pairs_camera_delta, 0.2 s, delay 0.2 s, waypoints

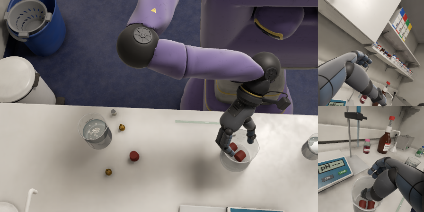R 200 94 934, 25 75 61, -90 41 -13, 43, tips 17 11 106, 26 70 107, 7 70 107. L 333 -74 690, -99 14 9, -3 -70 71, 83, tips 17 11 104, 26 -92 107, 7 -92 107. Camera 1055, -7 -38 -92

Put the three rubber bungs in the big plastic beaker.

R: position x=-88 y=-12 z=+4 rotation rx=+0.0 ry=+6.1 rz=+9.9 grip=+6 thumb thumb_x=+0 thumb_y=-3 thumb_z=+0 index index_x=+0 index_y=+3 index_z=+0 middle middle_x=+0 middle_y=+3 middle_z=+0 | L: position x=-1 y=+0 z=+0 rotation rx=-0.1 ry=+0.0 rz=+0.0
